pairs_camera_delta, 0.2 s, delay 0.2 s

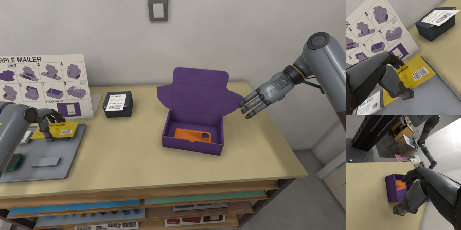R 294 -22 604, -21 47 86, -84 36 -40, 75, tips 16 1 123, 28 92 125, 6 93 125, -17 92 121. L -480 59 699, 6 71 70, 7 70 -71, 75, tips 17 -3 124, 28 -94 125, 6 -94 124, -17 -94 121. Base. Camera 1443, 0 -71 -70

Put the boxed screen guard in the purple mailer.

R: position x=+0 y=+0 z=+0 grip=-1 thumb thumb_x=+0 thumb_y=+0 thumb_z=+0 index index_x=+0 index_y=-1 index_z=+0 middle middle_x=+0 middle_y=+0 middle_z=+0 ring ring_x=+0 ring_y=+0 ring_z=+0 | L: position x=+68 y=-37 z=-41 rotation rx=-0.4 ry=+1.3 rz=+1.4 grip=-15 thumb thumb_x=+0 thumb_y=-11 thumb_z=+0 index index_x=+0 index_y=+5 index_z=+0 middle middle_x=+0 middle_y=+4 middle_z=+0 ring ring_x=+0 ring_y=+1 ring_z=+0 | base forward=+0 left=+0 turn_left=+0.0
